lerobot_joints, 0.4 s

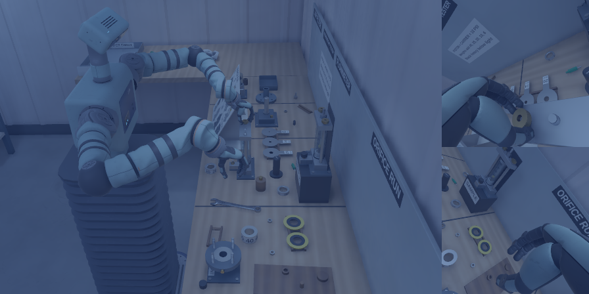R joints 51 90 -34 108 113 -76 35, 471 -350 381, -1 0 -100, 94 34 0, 31, tips 13 18 104, 20 61 105, 5 61 106. L joints 72 56 -74 108 84 -111 142, 507 216 227, 0 -1 -100, -79 -61 1, 30, tips 13 -18 104, 20 -61 106, 5 -60 105. Torso joints 360. Base. Camera 518 -1330 1148, -7 82 -56, 100 5 -4
{"right_j1.pos": 51.0, "right_j2.pos": 90.2, "right_j3.pos": -33.9, "right_j4.pos": 107.9, "right_j5.pos": 112.7, "right_j6.pos": -75.9, "right_j7.pos": 35.4, "right_grip.pos": 38, "right_thumb_x.pos": 12.6, "right_thumb_y.pos": 17.6, "right_thumb_z.pos": 104.5, "right_index_x.pos": 20.1, "right_index_y.pos": 60.9, "right_index_z.pos": 105.4, "right_middle_x.pos": 5.4, "right_middle_y.pos": 61.0, "right_middle_z.pos": 105.6, "left_j1.pos": 71.7, "left_j2.pos": 56.1, "left_j3.pos": -73.7, "left_j4.pos": 107.7, "left_j5.pos": 83.7, "left_j6.pos": -111.2, "left_j7.pos": 142.0, "left_grip.pos": 37, "left_thumb_x.pos": 12.6, "left_thumb_y.pos": -18.1, "left_thumb_z.pos": 104.1, "left_index_x.pos": 20.0, "left_index_y.pos": -60.7, "left_index_z.pos": 105.7, "left_middle_x.pos": 5.0, "left_middle_y.pos": -60.3, "left_middle_z.pos": 104.9, "t1.pos": 359.9, "forward.pos": 0.0, "left.pos": 0.0, "turn_left.pos": 0.0}

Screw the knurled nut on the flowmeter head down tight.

{"right_j1.pos": 50.9, "right_j2.pos": 90.3, "right_j3.pos": -33.8, "right_j4.pos": 107.9, "right_j5.pos": 112.7, "right_j6.pos": -75.8, "right_j7.pos": 35.3, "right_grip.pos": 38, "right_thumb_x.pos": 12.4, "right_thumb_y.pos": 17.5, "right_thumb_z.pos": 104.6, "right_index_x.pos": 20.3, "right_index_y.pos": 60.6, "right_index_z.pos": 105.9, "right_middle_x.pos": 5.4, "right_middle_y.pos": 61.1, "right_middle_z.pos": 105.5, "left_j1.pos": 72.5, "left_j2.pos": 55.4, "left_j3.pos": -74.4, "left_j4.pos": 107.0, "left_j5.pos": 85.5, "left_j6.pos": -113.5, "left_j7.pos": 145.1, "left_grip.pos": 36, "left_thumb_x.pos": 12.7, "left_thumb_y.pos": -19.2, "left_thumb_z.pos": 104.1, "left_index_x.pos": 20.0, "left_index_y.pos": -58.7, "left_index_z.pos": 105.2, "left_middle_x.pos": 5.0, "left_middle_y.pos": -59.9, "left_middle_z.pos": 105.3, "t1.pos": 359.9, "forward.pos": 0.0, "left.pos": 0.1, "turn_left.pos": 0.0}
